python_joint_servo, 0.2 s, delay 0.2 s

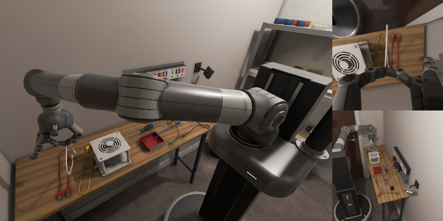R joints 12 75 -66 62 -87 -91 150, 606 -462 1040, 3 -1 -100, 98 -20 3, 0, tips 0 -15 158, 30 103 173, 0 3 161, -30 95 176. Torso joints 918. Base. Camera 568 162 1562, -52 -66 -55, -81 58 7
arm.servo_j([0.208, 1.309, -1.157, 1.090, -1.512, -1.581, 2.613])
arm.gripper.move(0.000)
arm.move_thumb(0.000, -0.015, 0.158)
arm.move_index(0.030, 0.103, 0.173)
arm.move_middle(0.000, 0.003, 0.161)
arm.move_ring(-0.030, 0.095, 0.176)
torso.move(0.918)
base.move(0.000, 0.000, 0.000)

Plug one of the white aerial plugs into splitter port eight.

arm.servo_j([0.230, 1.214, -1.167, 1.072, -1.532, -1.649, 2.648])
arm.move_thumb(0.000, 0.005, 0.144)
arm.move_index(0.030, 0.108, 0.170)
arm.move_middle(0.000, -0.026, 0.135)
arm.move_ring(-0.030, 0.094, 0.176)
